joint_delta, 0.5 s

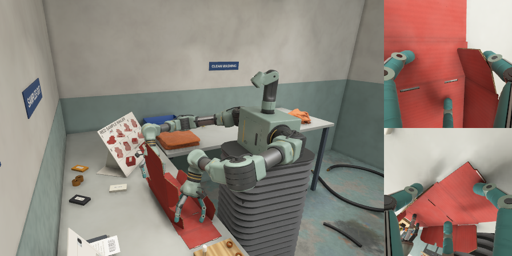R joints 72 39 -69 78 -111 94 -19, 575 -173 46, 1 48 -88, -90 -38 -21, 93, tips 0 -54 147, 47 27 147, -47 27 147. L joints 92 30 -107 116 -151 110 95, 494 176 32, 31 28 -91, 68 60 42, 121, tips 0 68 147, 59 -33 147, -59 -34 146. Torso joints 296. Base. Camera 719 945 701, -29 -90 -33, -95 30 2

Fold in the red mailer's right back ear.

R478491507584472482598487t500506500i493496500m506497500 L491498495500488496512504t500498500i497488500m498497500 B500500500
